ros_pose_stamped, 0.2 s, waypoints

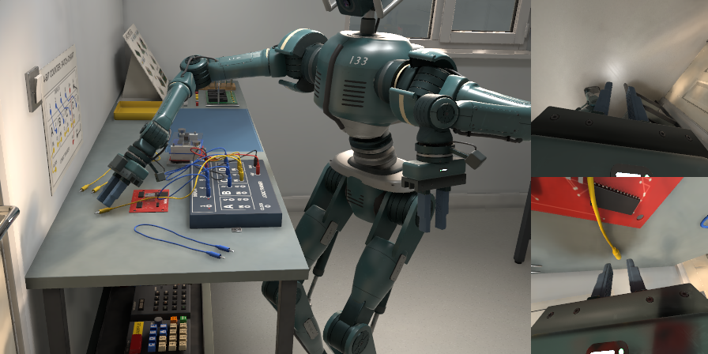R 646 -288 35, 71 2 -71, -1 100 1, 26. L 330 463 180, 4 17 -99, 97 -26 -1, 26. Base. Camera 1180 989 628, -60 -72 -36, -78 63 4
right_pose: {position: {x: 0.6464, y: -0.2878, z: 0.0353}, orientation: {x: -0.004, y: 0.924, z: 0.006, w: 0.383}}
right_gripper: {position: 0.0257}
left_pose: {position: {x: 0.3299, y: 0.4630, z: 0.1799}, orientation: {x: -0.790, y: -0.607, z: -0.067, w: 0.055}}
left_gripper: {position: 0.0263}
base: {forward: 0.0000, left: 0.0000, turn_left: 0.000}

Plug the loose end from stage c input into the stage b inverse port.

right_pose: {position: {x: 0.6467, y: -0.2892, z: 0.0300}, orientation: {x: -0.005, y: 0.925, z: 0.005, w: 0.381}}
left_pose: {position: {x: 0.3301, y: 0.4633, z: 0.1795}, orientation: {x: -0.790, y: -0.607, z: -0.067, w: 0.055}}
